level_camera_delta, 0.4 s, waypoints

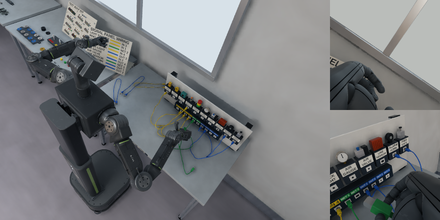R 277 1165 731, 1 66 75, 99 11 -11, 5, tips 16 25 91, 15 47 93, 5 38 53, -9 36 47, -18 35 43. L -290 1001 1319, 96 26 -12, -12 0 -99, 14, tips 14 -21 90, 14 -58 91, 5 -37 62, -9 -33 56, -18 -33 50. Base. Camera 1390, 10 79 60, 99 -13 0

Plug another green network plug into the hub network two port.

R562530572485536496495t500511495i503488492m500500500r500500500l501500500 L500500500500500500501t500500500i501500500m500500499r500500500l500500500 B500500500
